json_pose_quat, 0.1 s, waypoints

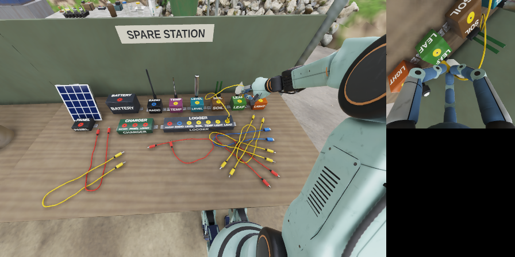R 600 -101 137, 64 27 -72, 66 29 69, 7, tips 0 -18 147, 9 2 144, -8 2 144. Base. Head -3 54. Camera 58 206 581, 58 -3 -81, -5 -100 0
{"arm": {"position": [0.600, -0.101, 0.137], "rotation": [0.209, 0.510, 0.775, 0.310], "gripper": 0.007, "thumb": [0.000, -0.018, 0.147], "index": [0.009, 0.002, 0.144], "middle": [-0.008, 0.002, 0.144]}, "base": [0.000, 0.000, 0.000], "head": [-0.050, 0.949]}

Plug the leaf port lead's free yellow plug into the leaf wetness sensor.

{"arm": {"position": [0.604, -0.099, 0.128], "rotation": [0.207, 0.510, 0.774, 0.314], "gripper": 0.001, "index": [-0.002, 0.001, 0.138], "middle": [0.003, 0.001, 0.138]}, "head": [-0.052, 0.947]}
